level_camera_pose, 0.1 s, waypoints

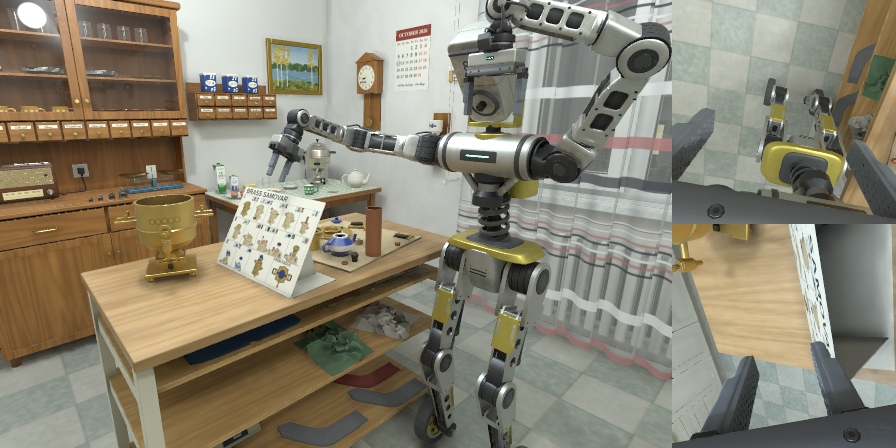R -199 196 1308, -35 87 -36, 61 50 62, 44. L 350 -5 930, 0 100 0, -62 0 78, 110. Base. Camera 524, 0 27 96, 100 1 0
R450549577465587464561550562044 L587499483500600500438500578110 B500500500

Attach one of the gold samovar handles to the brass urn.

R450549577465587464560550562044 L587499482500600500438500578110 B476500500
